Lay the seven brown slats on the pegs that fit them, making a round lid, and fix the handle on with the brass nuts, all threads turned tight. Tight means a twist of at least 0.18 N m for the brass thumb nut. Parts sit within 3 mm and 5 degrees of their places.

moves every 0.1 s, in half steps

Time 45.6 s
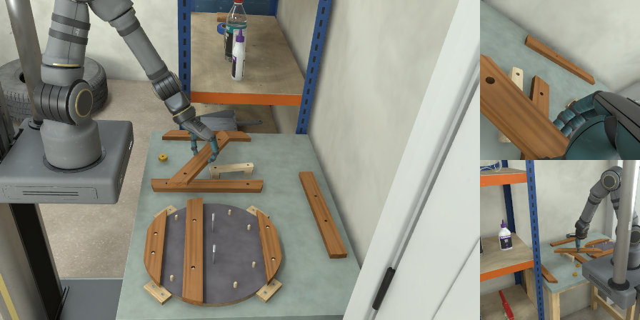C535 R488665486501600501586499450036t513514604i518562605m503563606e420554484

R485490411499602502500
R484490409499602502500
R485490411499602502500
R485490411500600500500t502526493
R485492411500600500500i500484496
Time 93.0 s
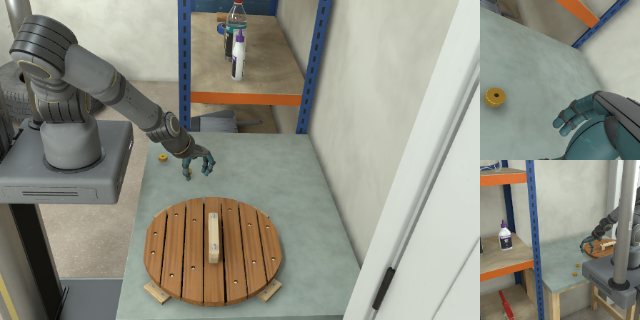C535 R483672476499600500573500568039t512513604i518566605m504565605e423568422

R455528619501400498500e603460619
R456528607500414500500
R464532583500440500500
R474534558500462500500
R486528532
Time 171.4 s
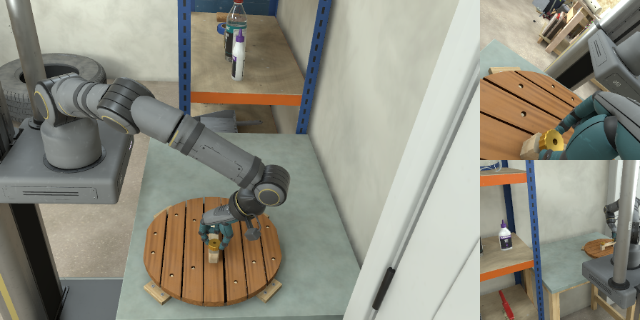C535 R499669409500600499408500540011t514523604i513555605m506537553e454596422

R498500499500636500500e428536423
R498498499500602500500
hold
hold
R500500500501506498500
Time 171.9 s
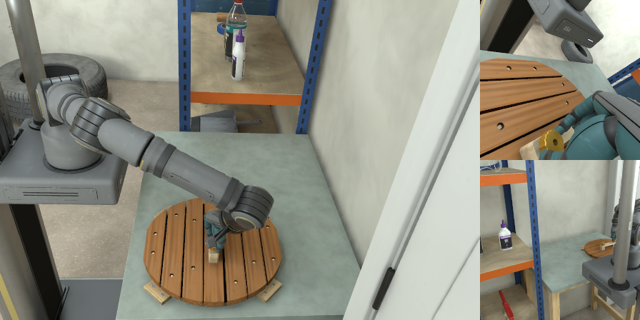C535 R499669409499600500451500587011t513523604i513555605m506537553e445600412

hold
hold
hold
Re502492504
Re508486509
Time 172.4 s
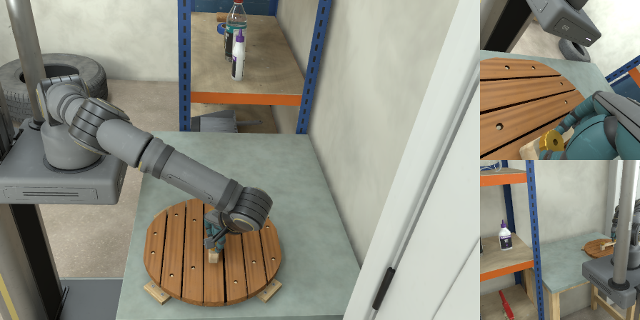C535 R499669409500600501452499588011t513523604i513555605m506537553e445600412

R500500500498496499500t501509498i501492498
R500500500498492499500t500501500i500500501
R500500500498480499500t500499500i500501500
R500500500498460499500t500499500i500501500
R500500500500430500500t500498499i500502499
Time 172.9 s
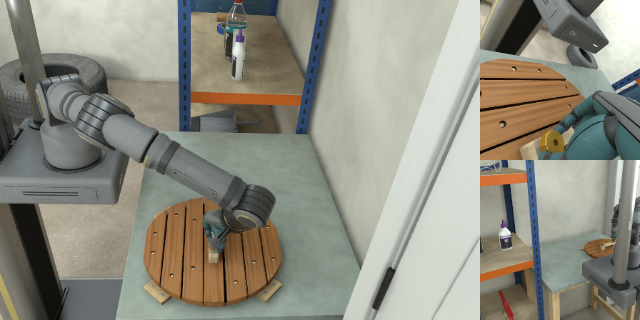C535 R499669409500600500444500583013t513521604i512557605m506537553e447599414

R501500498500396500500t500497500i500503500
R503500500500370500500t500496500i500503500
R503500500498354499500m500500501
R502498501497348500500m500499505
R502498501497348500500i500501500m500498506
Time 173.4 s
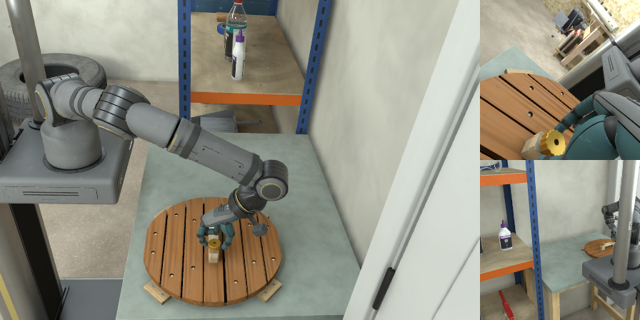C535 R499670409501600500401501514019t513517604i512560605m506537554e453596421

R502498501499348502500i500501500m500499506
R502498501500348500500m500500505
R500498500500348500500
R500498500500348500500
R500498500499348502500m500500501
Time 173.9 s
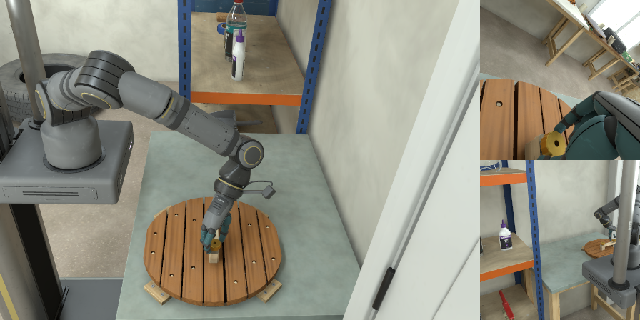C535 R500669409501600500448500415019t513517604i512561605m506536561e447582423

R500498503499348502500
R499500504499348502500e413434502
R499500504500348500500
R498500503500348500500
R498500503502348501500e412464496
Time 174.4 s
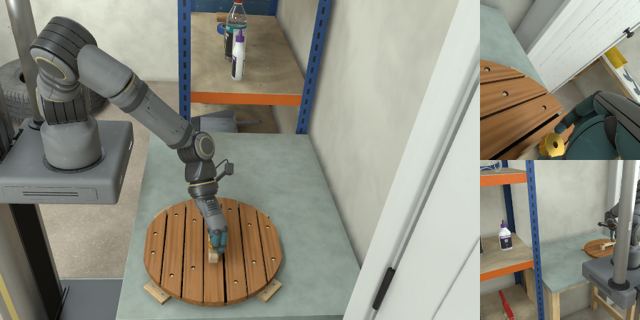C535 R500669409501600500539500408019t513517604i512561605m506536562e430569424

R498500503502348501500
R498502503502348501500
R500500500501348498500
R503498500501348496500
R504494498501348496500
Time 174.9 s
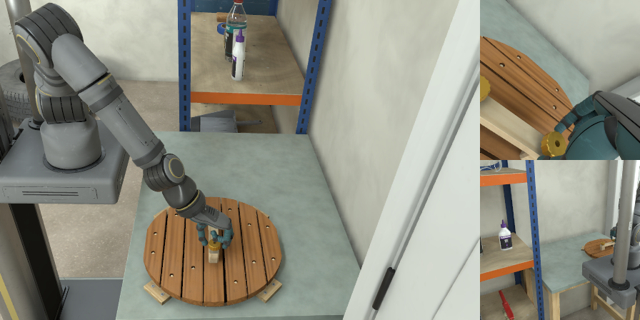C535 R500670410500600500599500488019t513517604i512561605m506536562e424564426

R500496497501348498500
R496500499500348503500
R494502498500348503500
R496502499500348503500
R496502499500348503500
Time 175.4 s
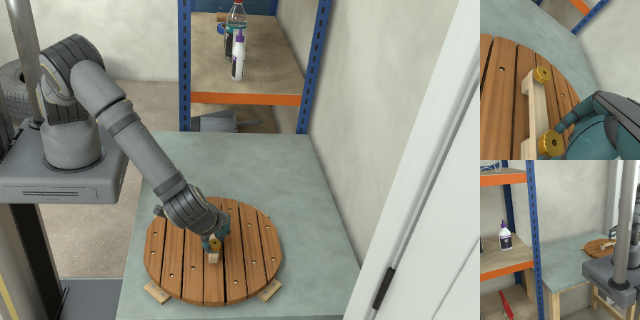C535 R500669409501600500551500586019t513516604i512561605m506536562e434575420

R497500500500348503500
R498500499499348502500
R500500500499350502500
R500500500499350502500
R502498501500360503500
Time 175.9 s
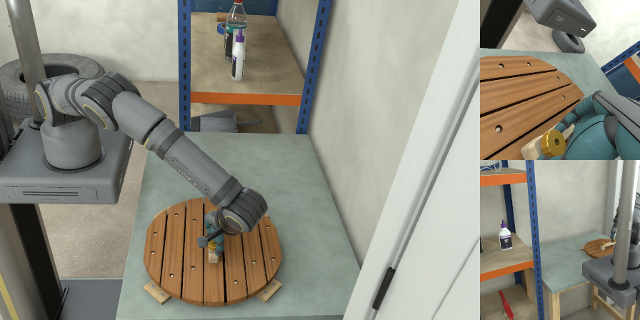C535 R499670409501600499451501587019t513516604i512561605m506536562e449591420

R502498501500376503500
R502498501502392501500
R500500503500412500500e513504513
R502498501500440500500
hold
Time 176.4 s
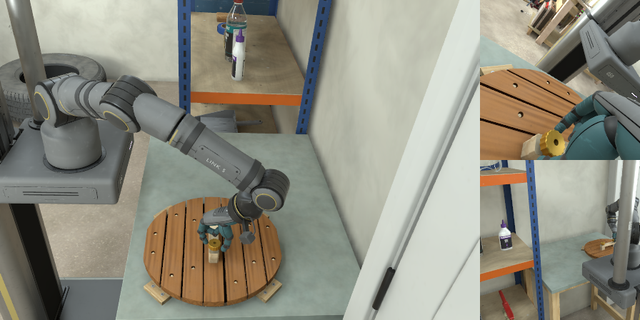C535 R499669409500600500408500539019t513516604i512561605m506536562e456594425

hold
hold
hold
R499500502500506500500t500503500i501496500
R499498502500512500500t500509500i501491500
R499498502500528500500t500511500i501489500
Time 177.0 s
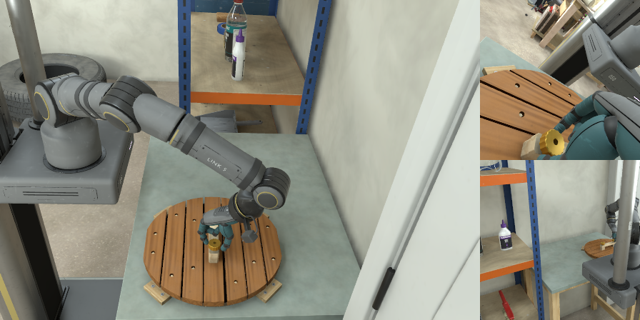C535 R499669409500600500408500539015t513519604i513558605m506536562e456594424

R500498500500548500500t500501500i500499500
R500500500500584500500t501504499i501495498e473506469
R500500500500614500500t501510497i501490496m500500498
R500500500500638500500t502513496i502487495m500500497
R500498500500646500500i501488496
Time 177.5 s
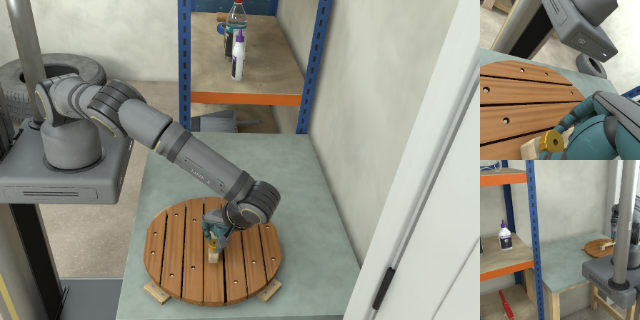C535 R499669409500600499443501582011t512522604i513555605m506536560e450594419

R500498500501650498500t502514496i501486496m500500497
R499498502501652498500m500500497
R500498503501652498500
R502498501503652500500
R502498501503652500500i502487496m500500497
